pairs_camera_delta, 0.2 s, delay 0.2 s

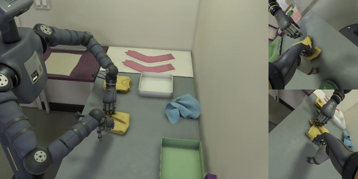R -163 224 1343, -3 84 55, 22 -53 82, 60, tips 15 9 125, 21 84 125, 4 84 125, -13 85 122, -27 87 109. L -155 109 1531, 0 75 66, 12 -65 75, 60, tips 15 -9 125, 21 -84 125, 4 -84 126, -13 -85 122, -28 -86 109. Base. Camera 1042, 1 -80 -60

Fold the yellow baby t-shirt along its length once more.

R: position x=+2 y=-9 z=+4 grip=+1 index index_x=+0 index_y=+0 index_z=+0 middle middle_x=+0 middle_y=+0 middle_z=+0 ring ring_x=+0 ring_y=+0 ring_z=+0 little little_x=+0 little_y=+0 little_z=+0 | L: position x=+0 y=+0 z=+0 grip=-1 thumb thumb_x=+0 thumb_y=+0 thumb_z=+0 index index_x=+0 index_y=+0 index_z=+0 middle middle_x=+0 middle_y=+0 middle_z=+0 ring ring_x=+0 ring_y=+0 ring_z=+0 little little_x=+1 little_y=+0 little_z=+0 | base forward=+0 left=+0 turn_left=+0.0
